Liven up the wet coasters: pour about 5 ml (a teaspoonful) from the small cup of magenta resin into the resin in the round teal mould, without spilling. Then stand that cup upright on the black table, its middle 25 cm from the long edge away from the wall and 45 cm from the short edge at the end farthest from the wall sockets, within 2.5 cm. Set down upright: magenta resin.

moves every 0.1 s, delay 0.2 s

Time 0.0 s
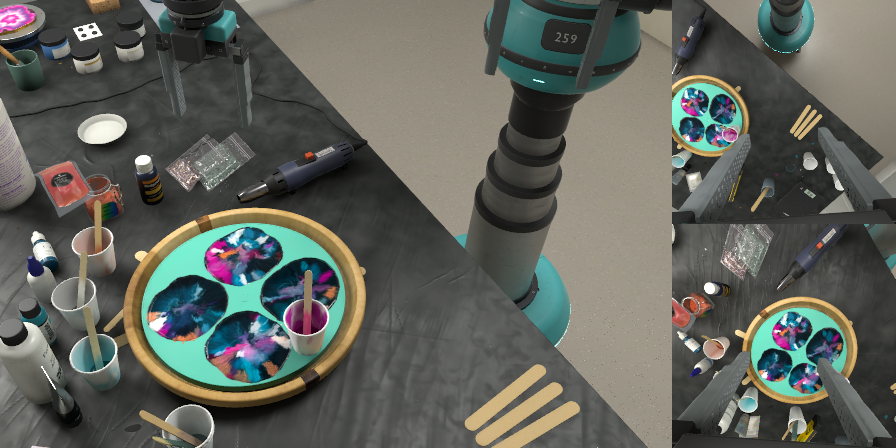C547 R460638428499600500597500475080e474592493 L552602399501600500597499475080e609560430

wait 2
R498500498501498502500
R495500495503496505500
R493500491505494507500
R492501487507491510500e505494477
R491502482509487512500e507496470
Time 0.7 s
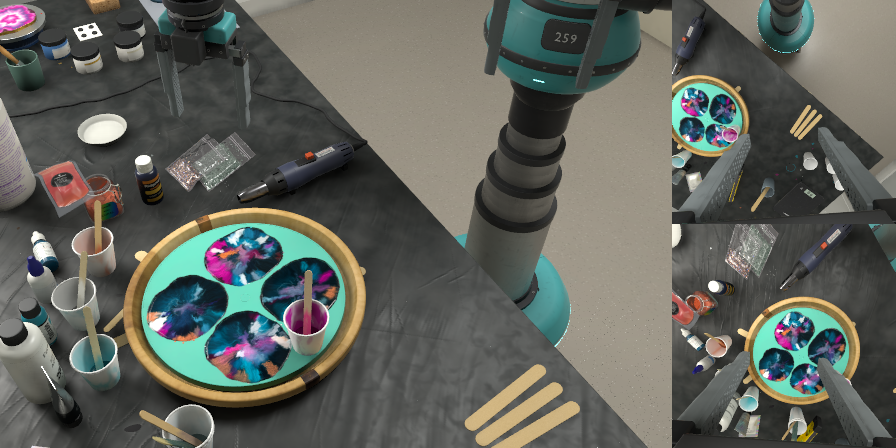C547 R459638427495600502598506479080e475590489 L552602399501600500597499475080e609560430

R492503477511484514500e510496464
R495504471513482515500e514498459
R500508466515479515500e518502454
R506513462516477515500e521508451
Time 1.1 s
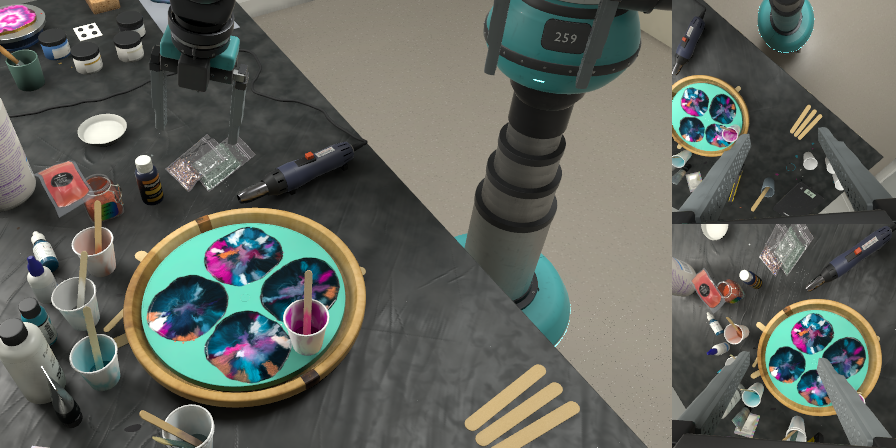C547 R455639418475596514597525501080e480589474 L552602399501600499597499475080e609560430

R513517458517475514500e525515450
R521523457518475512500e530521449
R527528459518475510500e532526453
R533531462519476508500e536529459
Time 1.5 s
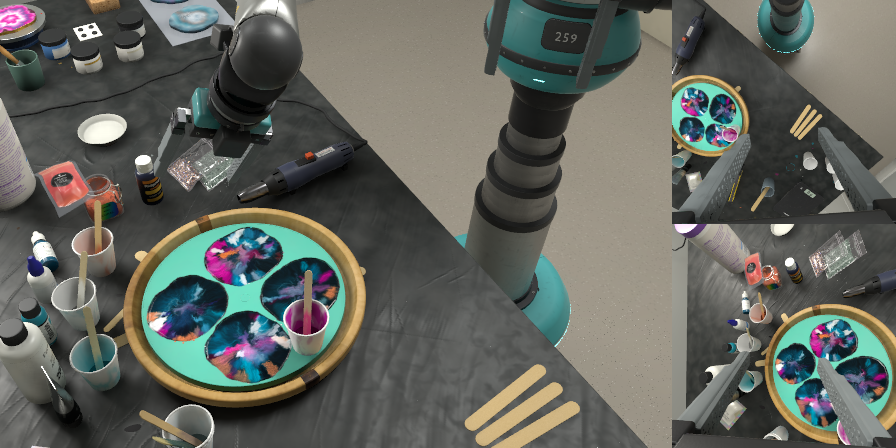C547 R459645401450583523583539541080e491595453 L552602399501600499597499475080e609560430

R537533467518478506500e538531463
R542536471518479504500e541532468
R542536478517481503500e538531475
R542535483516482502500e537531482
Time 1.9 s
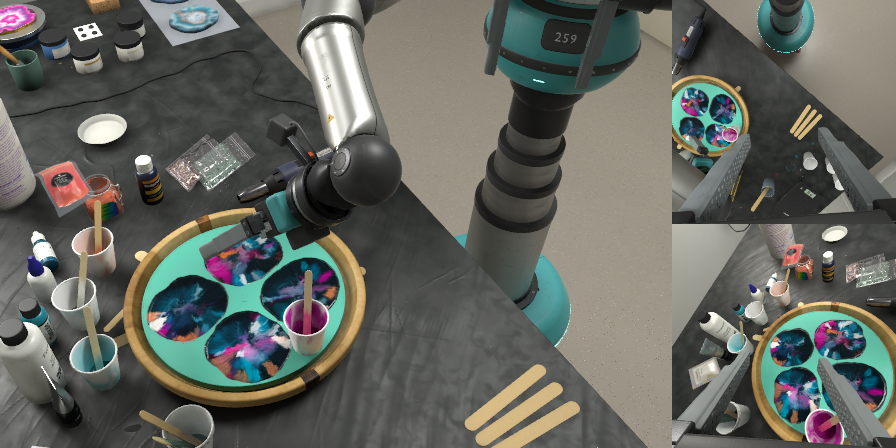C547 R474659386433570524559530575080e507608436 L552602399501600500597499475080e609560430

R540531488514484501500e533528487
R537528493513487501500e531525492
R532524496511489500500e527521493
R526520498509492500500
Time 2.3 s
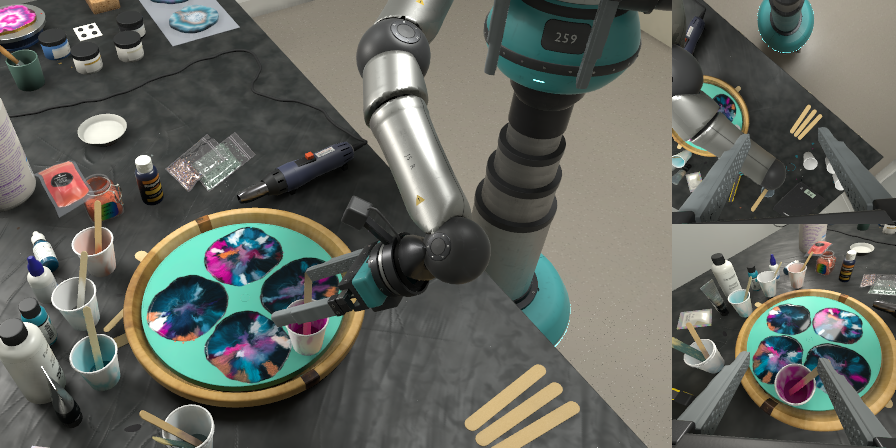C547 R492673380425563522537512592080e522620430 L552602399501600500597499475080e609560430

R517513499506494500500
R510508500
hold
hold
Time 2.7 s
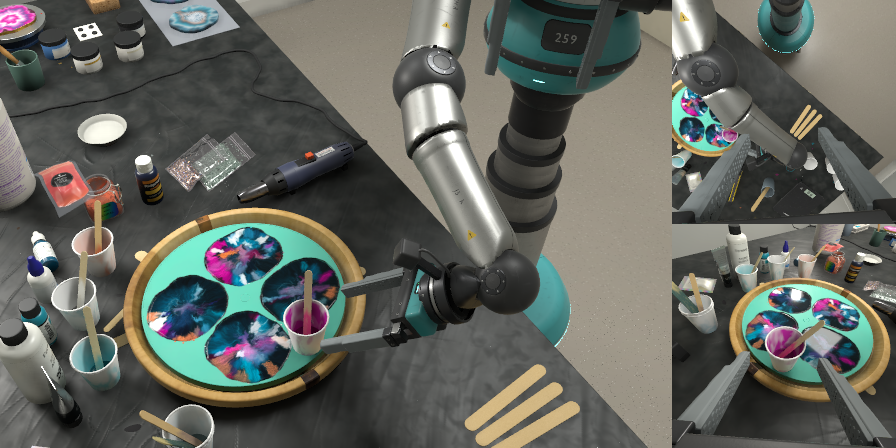C547 R502681379423560521526500597080e530625429 L552602399501600500597499475080e609560430

hold
R496505501
R491511503
R485517505501500500500
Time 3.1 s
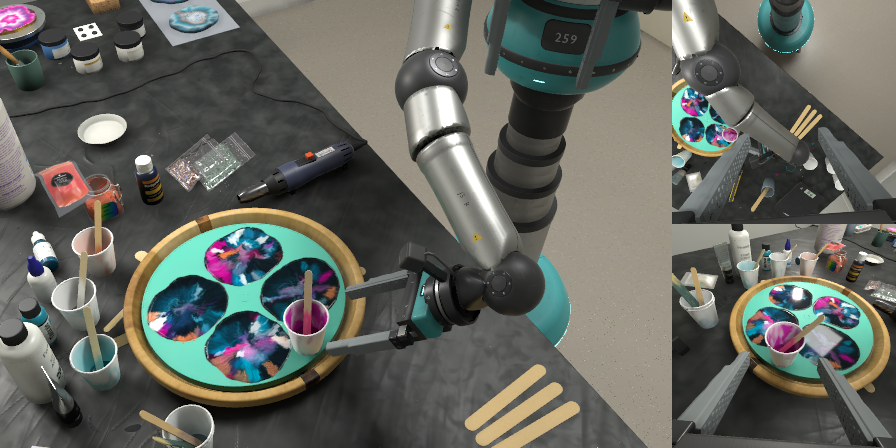C547 R502682379423560520526500597080e529626429 L552602399501600500597499475080e609560430

R482518505
R481519505500499500500
R481518506500499500497
R484515505
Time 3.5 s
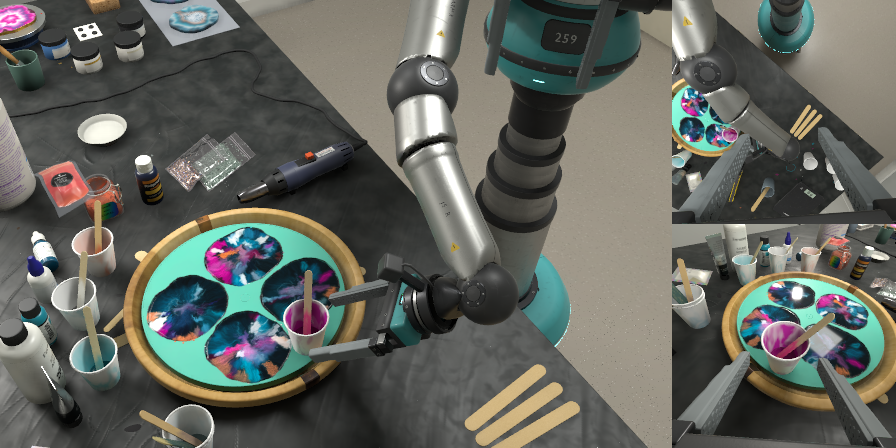C547 R495689381423560521526500597080e526630431 L552602399501600500597499475080e609560430

R487512503500500500497
R491507502
R494504502500500499497
hold
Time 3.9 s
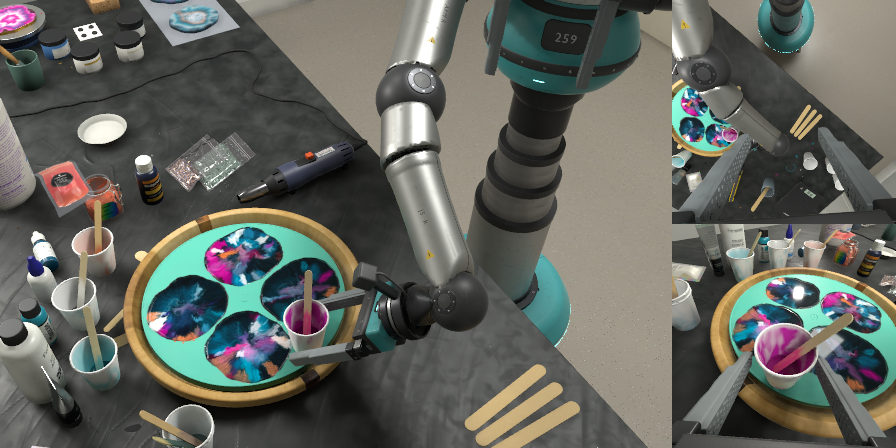C547 R489694383423560521525500597075e524632432 L552602399501600500597499475080e609560430

R500501500500500500500
hold
R500500500500500500497
R500500500500500500496
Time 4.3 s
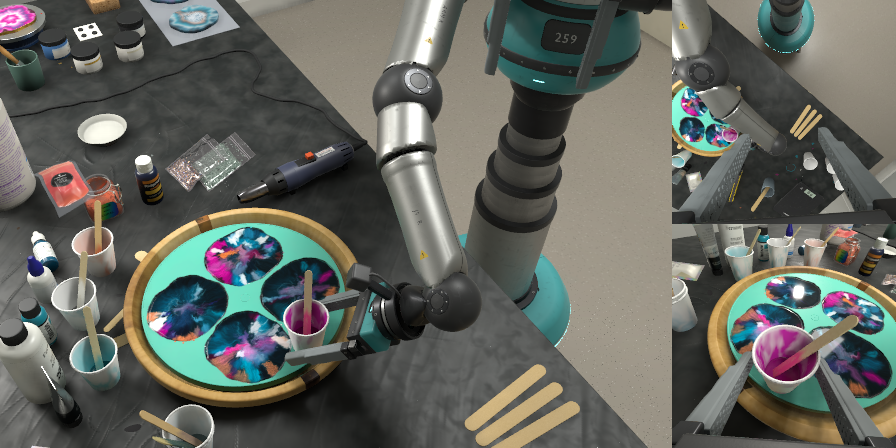C547 R489695383423560520525500597072e523633432 L552602399501600500597499475080e609560430

hold
R500500500500500500497
hold
R500500500500500500497
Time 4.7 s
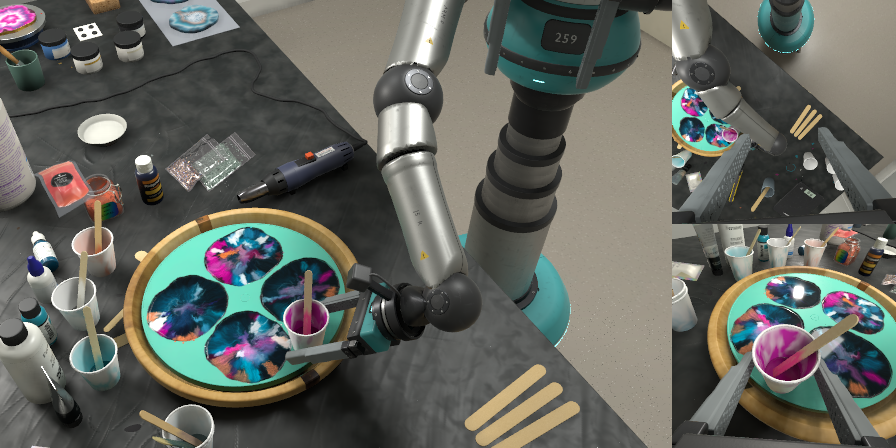C547 R489695383423560520525500597065e523633432 L552602399501600500597499475080e609560430

R500500500
R500500500500500500497
hold
R500500500500500500497
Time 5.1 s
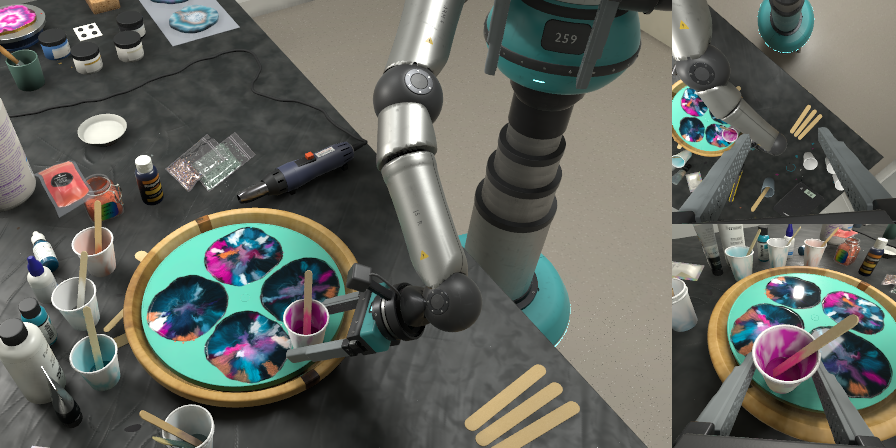C547 R489695383423560520525500597059e523633432 L552602399501600500597499475080e609560430

hold
R500500500500500500497
hold
R500500500500500500497
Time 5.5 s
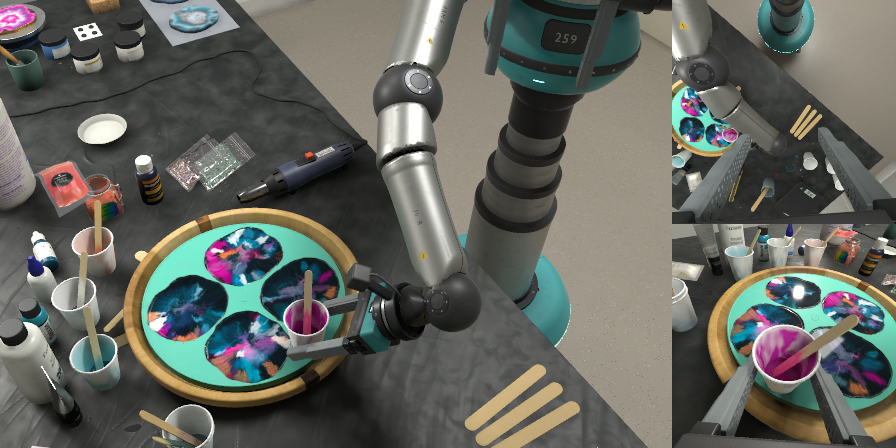C547 R489695383423560520525500597053e523633432 L552602399501600500597499475080e609560430

hold
R500500500500500500497
hold
hold
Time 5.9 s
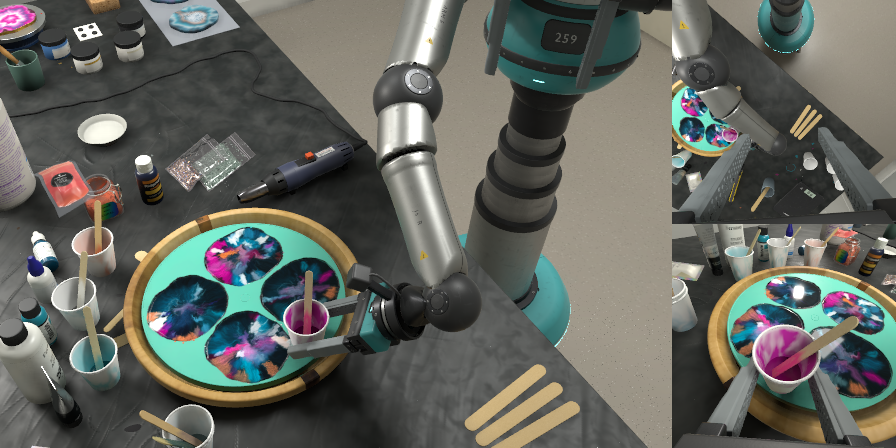C547 R489695383423560520525500597049e523633432 L552602399501600500597499475080e609560430

R500498500
R500494500
R500489500
R500485500
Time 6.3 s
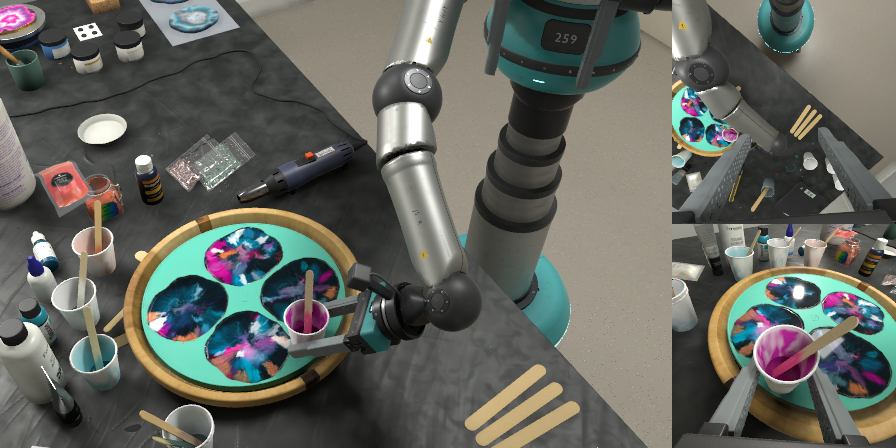C547 R489694383423560520525500597048e522632432 L552602399501600500597499475080e609560430

R500484500
R500487500
R500492500
R500497500
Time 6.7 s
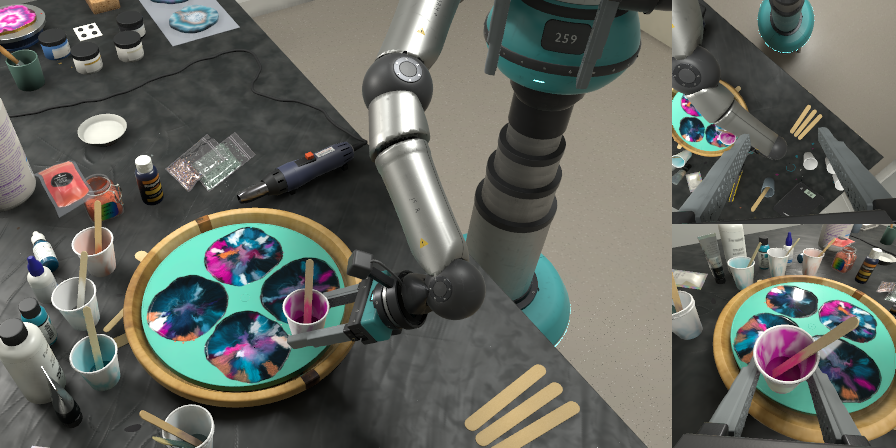C547 R488688383423560520525500597048e519628432 L552602399501600500597499475080e609560430

hold
hold
R500500499497500498500
R500500499493500496500
R498500498490499493500
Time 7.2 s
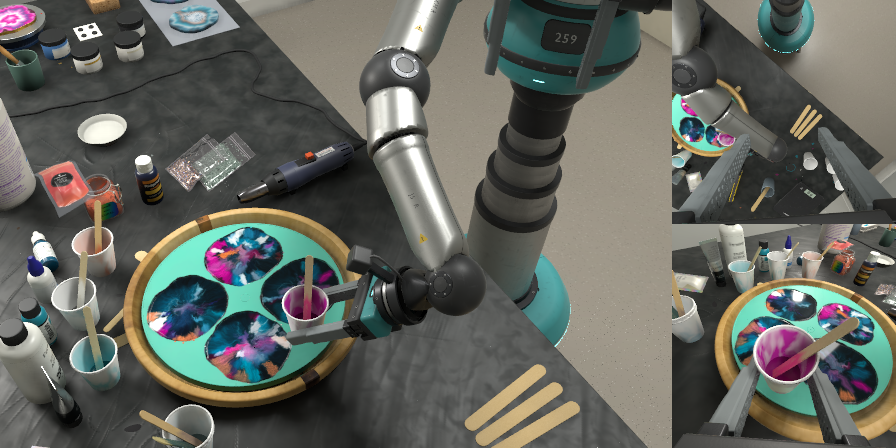C547 R489687383424561519525501597048e518627433 L552602399501600500597499475080e609560430

R496501496487497491500
R495501495486495490500
R494501495487493489500
R492501494487492489500
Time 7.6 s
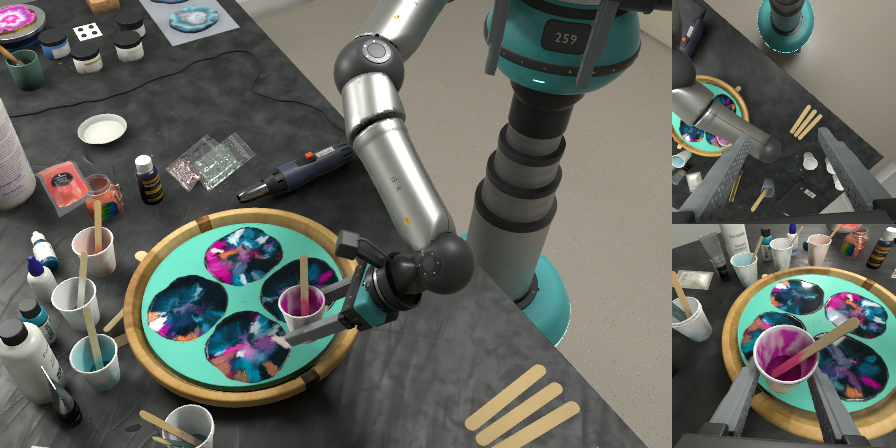C547 R487687382430571507523513596048e505624439 L552602399501600500597499475080e609560430

R491502493487492489500
R492503493488492489500
R492503493489492489500
R492502494489491488500e478497525
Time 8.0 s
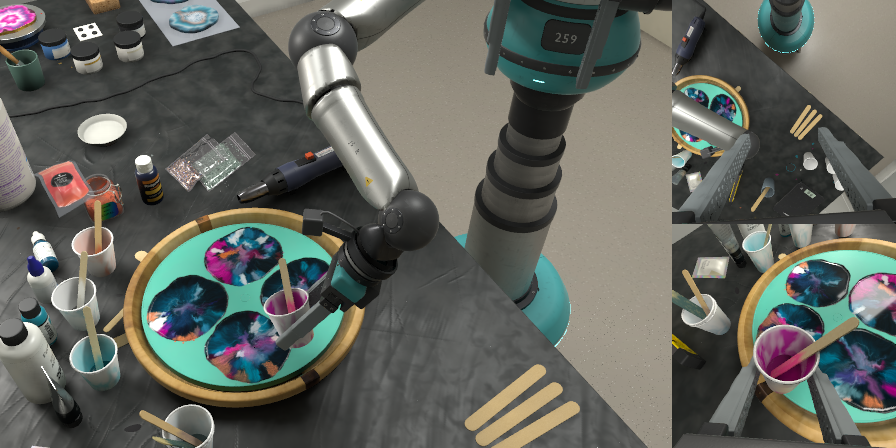C547 R484688379443581485515528595048e492622449 L552602399501600500597499475080e609560430

R492502494489491487500
R493502494490492487500
R494503495490492487500
R496502495490493486500
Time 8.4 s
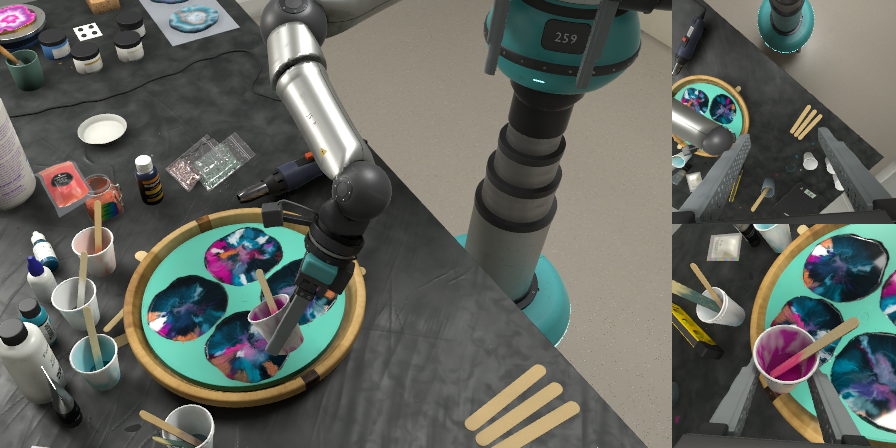C547 R481689376461585466510541591048e483621460 L552602399501600500597499475080e609560430

R496501496490495486500
R498500496490496486500
R500500497489498485500
R501499499489499484500
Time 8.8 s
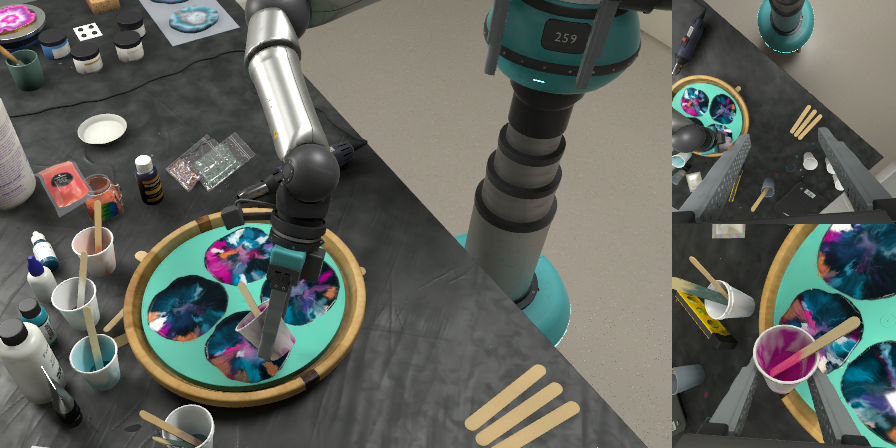C547 R479690374482585451512552585048e478623470 L552602399501600500597499475080e609560430

R501497500490499485500
R500496500490500485500
R499495500490500485500
R499495501491500486500
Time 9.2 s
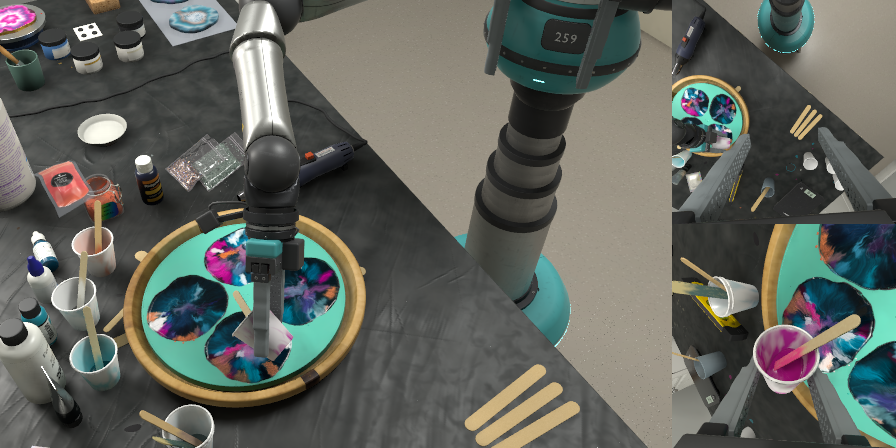C547 R479689373502578438523560576048e476625477 L552602399501600500597499475080e609560430

R499496501492500488500
R500496501493500490500
R499496501495500492500
R499497500496500494500
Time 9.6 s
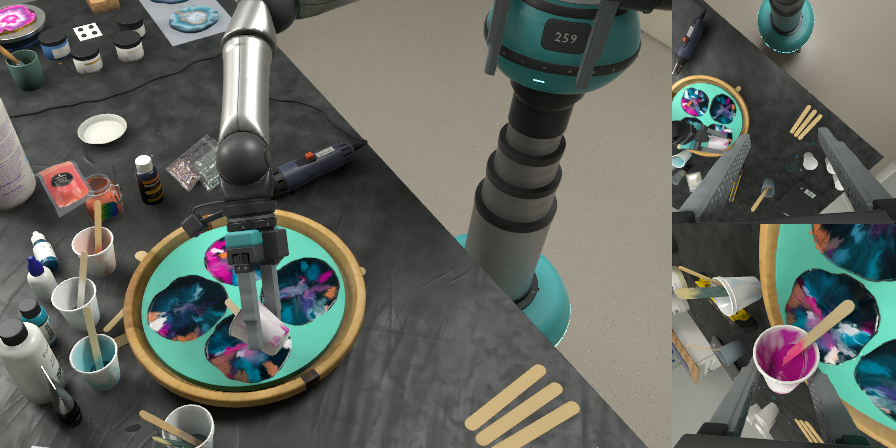C547 R479687374516568428535564568048e475627482 L552602399501600500597499475080e609560430

R500498500497499495500
R500498500498500497500
R500499500498500498500
hold
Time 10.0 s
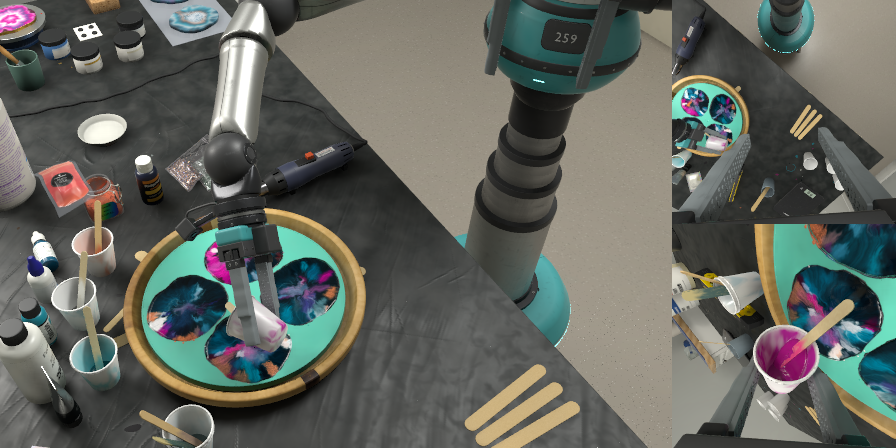C547 R478685374522562425541564565048e475629484 L552602399501600500597499475080e609560430

R500500501500500498500
R501500500500500499500
hold
hold
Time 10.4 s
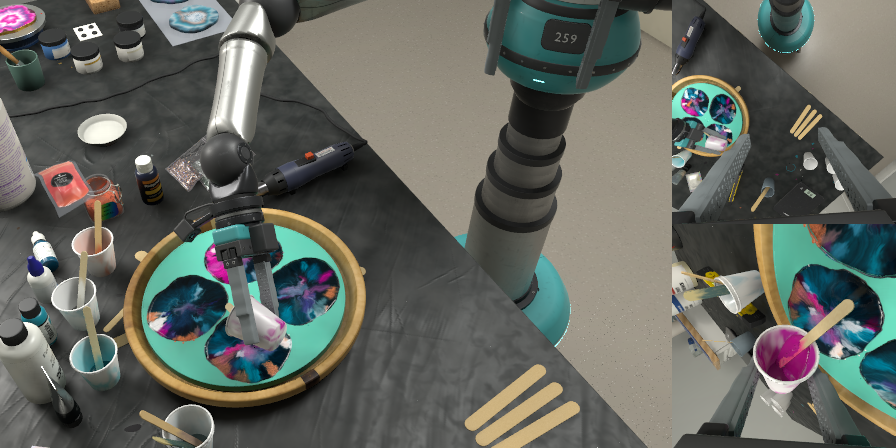C547 R478685374523561424542564564048e475630484 L552602399501600500597499475080e609560430

hold
hold
R500499500
hold
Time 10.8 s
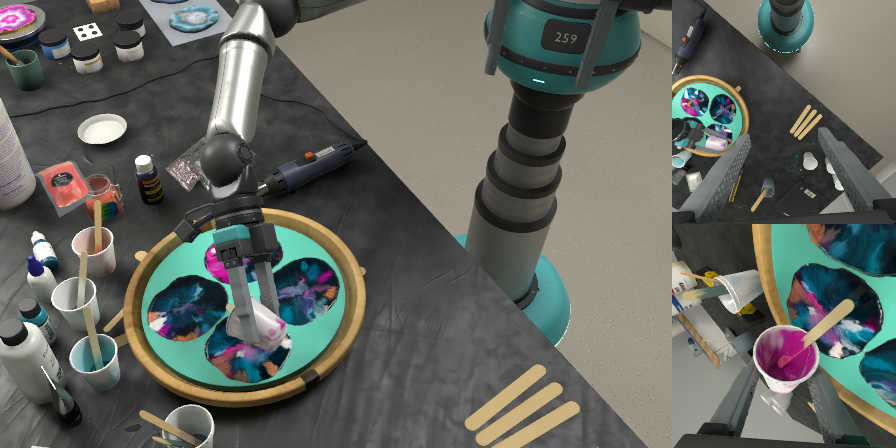C547 R478685374523561424542564564048e475630484 L552602399501600500597499475080e609560430

hold
hold
hold
hold
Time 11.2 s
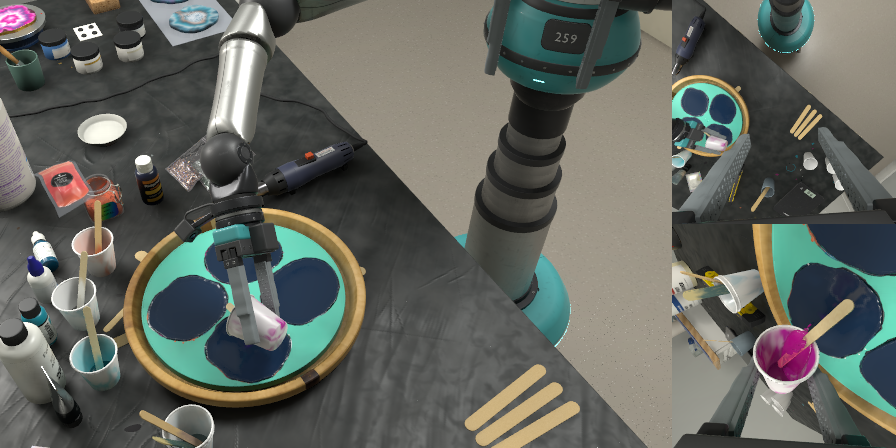C547 R478685374523561424542564564048e475629484 L552602399501600500597499475080e609560430

hold
R500500500500500499500
hold
hold
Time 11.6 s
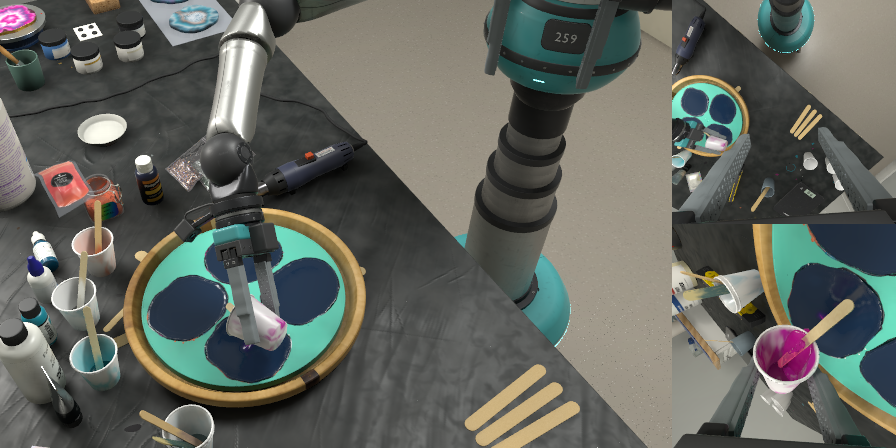C547 R478685374523561424542564564048e475630484 L552602399501600500597499475080e609560430

hold
hold
hold
hold
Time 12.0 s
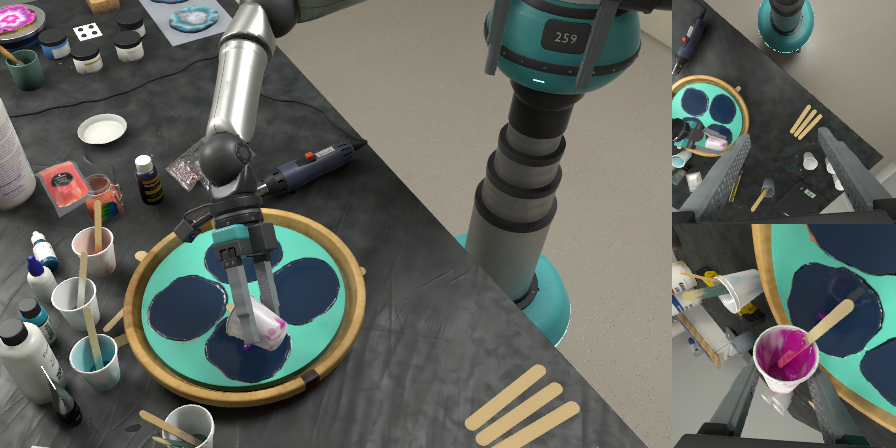C547 R478685374523560424543564564048e475630484 L552602399501600500597499475080e609560430

hold
R501502500501500503500
R501503499504500506500
R501504499506500509500e499487491
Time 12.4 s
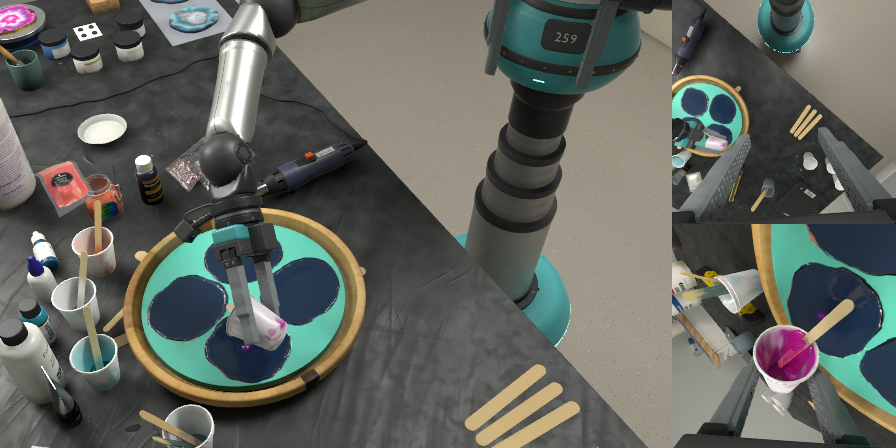C547 R478685374523561424543564564048e475629484 L552602399501600500597499475080e609560430

R502505499508500512500
R501505499509500514500
R501505499510500514500
R500504500509500513500
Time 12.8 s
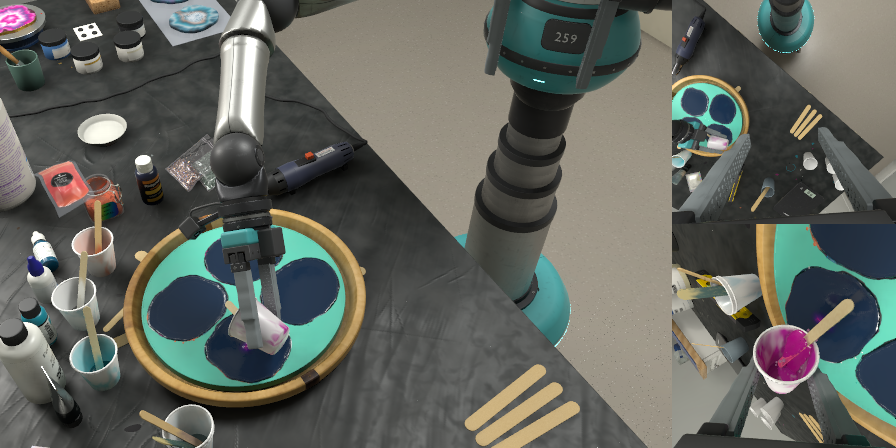C547 R479687374513570430533563570048e475624480 L552602399501600500597499475080e609560430

R500503500506500510500
R499501500503501506500
hold
hold
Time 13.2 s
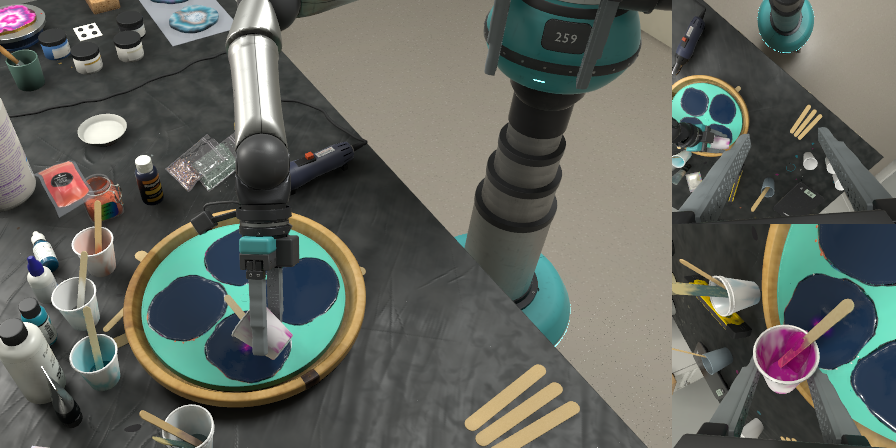C547 R479689373501579438522560577048e476623476 L552602399501600500597499475080e609560430

hold
hold
hold
hold
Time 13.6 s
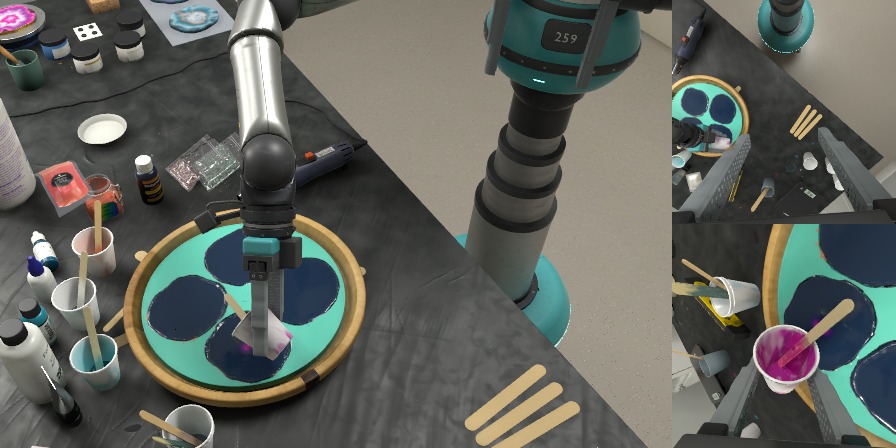C547 R479689373500579439522560577048e476623476 L552602399501600500597499475080e609560430

hold
R500502500502499502500
R500503501505499505500
R500502500507499510500
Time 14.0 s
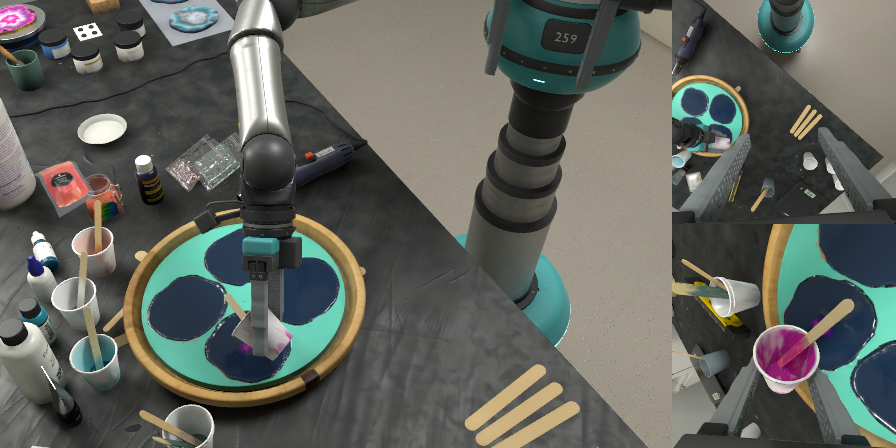C547 R479689373499579439522560577048e476623475 L552602399501600500597499475080e609560430

R500502500509500514500
R499501501510500516500
R498500501510500516500
R498499501510500516500
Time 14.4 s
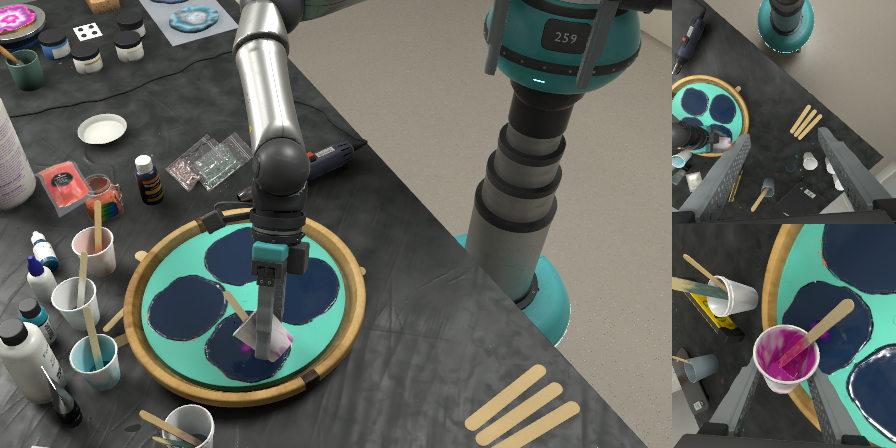C547 R479690374487584448512553584048e478621469 L552602399501600500597499475080e609560430

R499498501510500516500
R499497501510500516500
R499497501510500515500
R500497500511500515500e516495477
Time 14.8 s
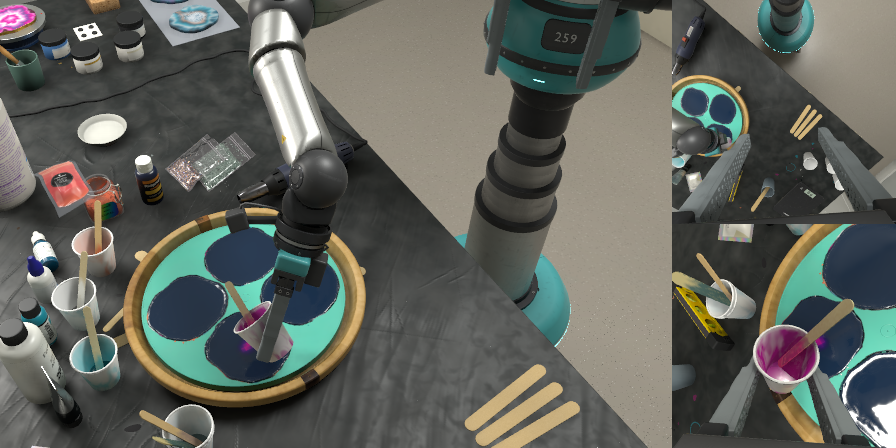C547 R479689374467586460500542591048e483620460 L552602399501600500597499475080e609560430

R502498500511500516500
R505497498510500516500
R509498497510499516500
R514497493510497516500
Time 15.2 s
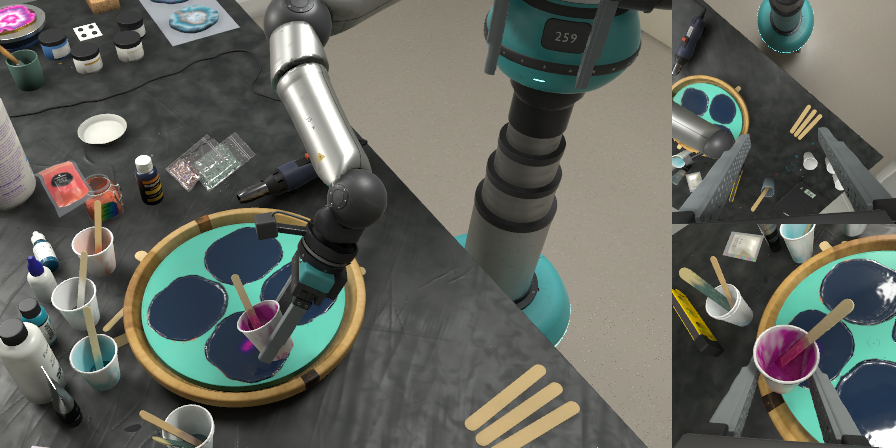C547 R479688374447581473492527596048e491619450 L552602399501600500597499475080e609560430

R520498491510497515500
R526498488509496515500
R533498484508494515500
R541498480505492511500
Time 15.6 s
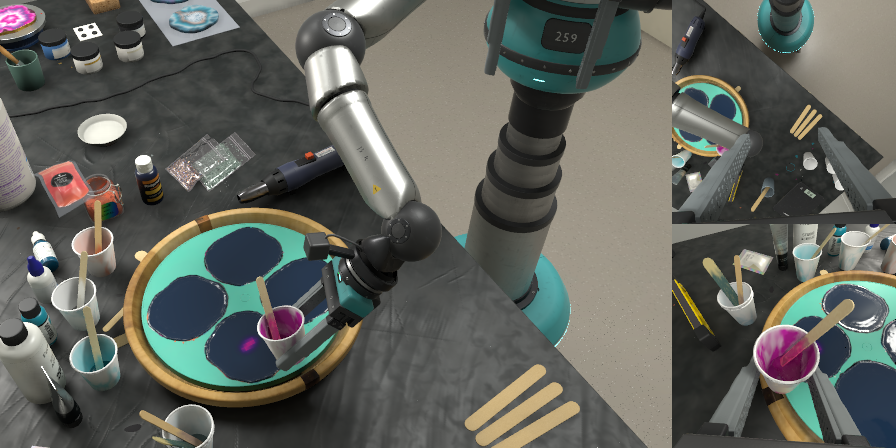C547 R486687371431570482484510598048e504621439 L552602399501600500597499475080e609560430

R546500477503491506500e541504482
R549503475501489503500
R549505475500487501500
R542515478500485499500
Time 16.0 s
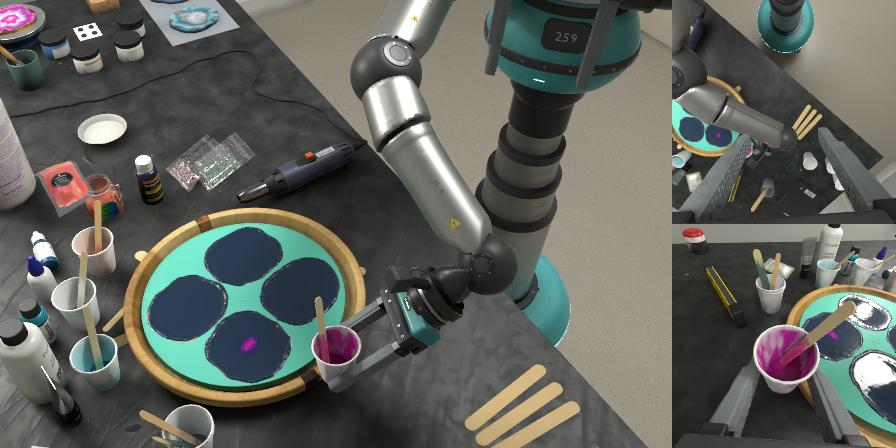C547 R504687362424561477472500596048e522624431 L552602399501600500597499475080e609560430

R533523482500484499500
R520528489500489500500
R509526495
R502519499
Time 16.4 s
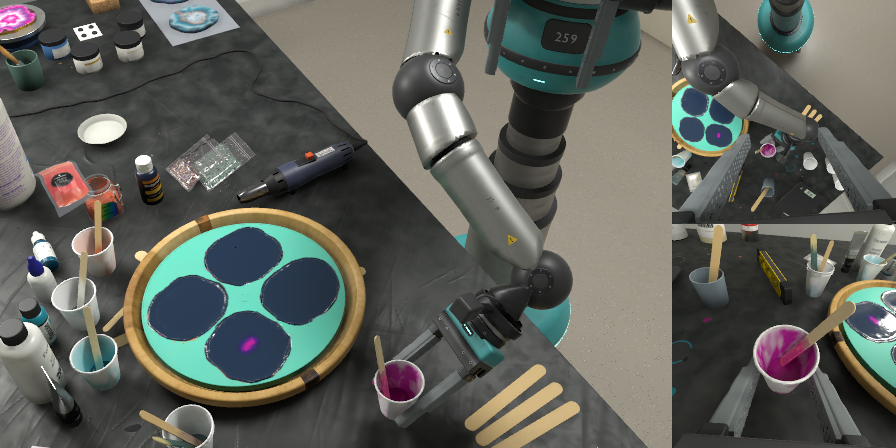C547 R521694354430561462452500588048e531630429 L552602399501600500597499475080e609560430

R500512500
R499506500
R500503499
hold
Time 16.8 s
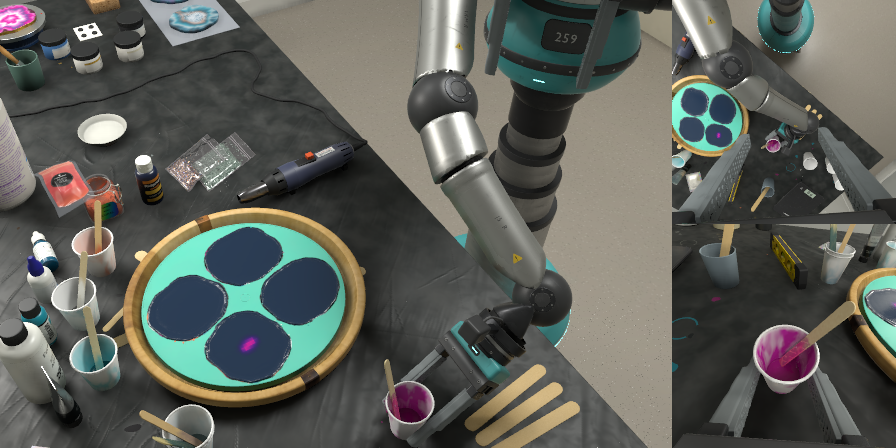C547 R522701353431560461451500587048e535634430 L552602399501600500597499475080e609560430

hold
hold
hold
hold
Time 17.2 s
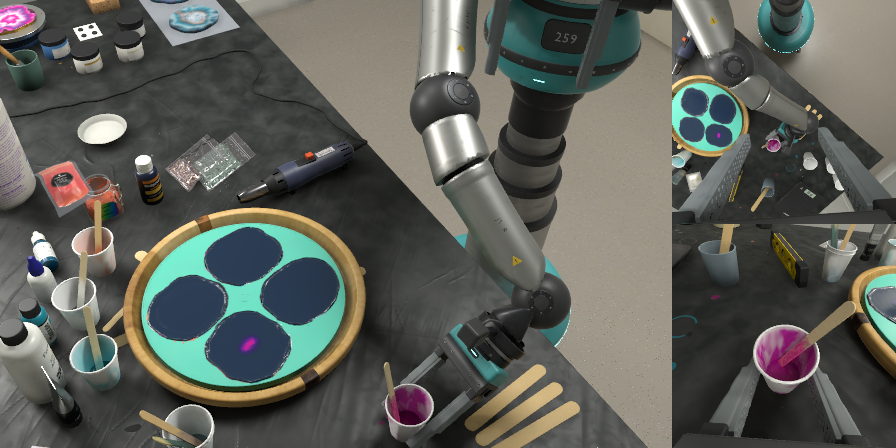C547 R522702353431560461451500587048e535635430 L552602399501600500597499475080e609560430

hold
hold
hold
R500501501500500500532
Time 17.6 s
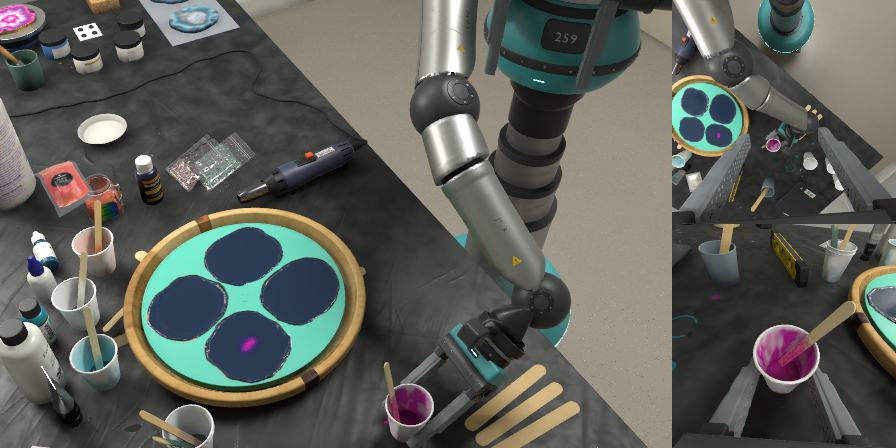C547 R522702353431560461451500587048e535635430 L552602399501600500597499475080e609560430

hold
R500500500
hold
hold
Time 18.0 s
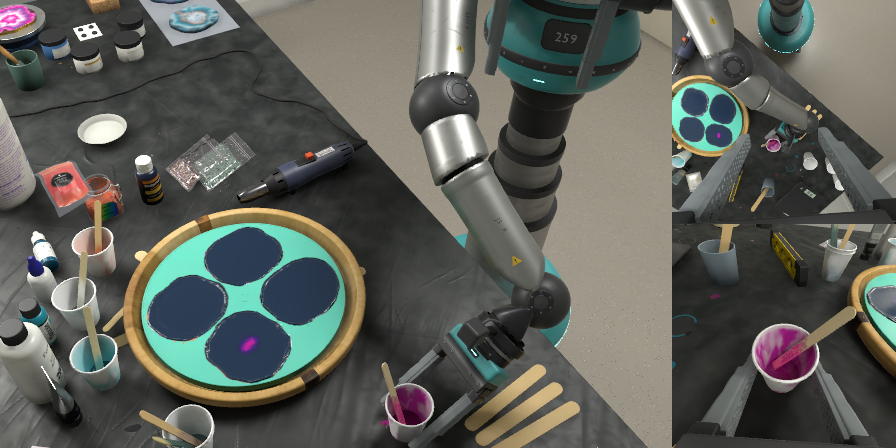C547 R522702353431560461451500587065e535635430 L552602399501600500597499475080e609560430

hold
R502498501
R508493504
R515484508
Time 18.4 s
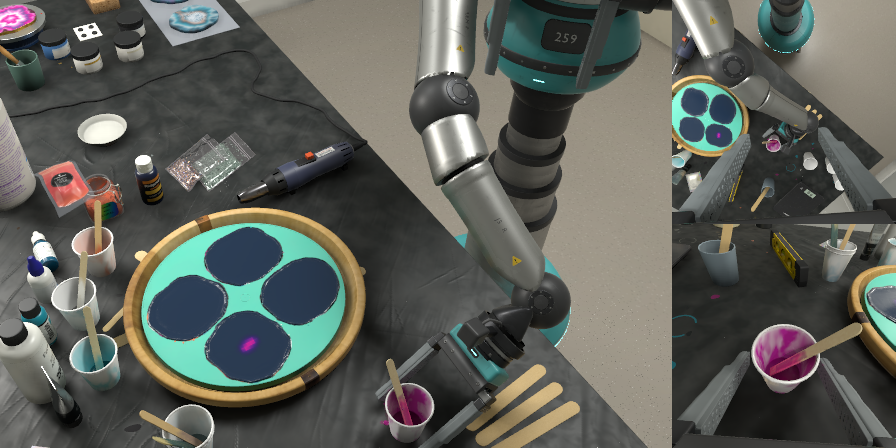C547 R522701353431560461451500587080e535634430 L552602399501600500597499475080e609560430

R522473513
R526464515e493473495
R526459514
R522459513
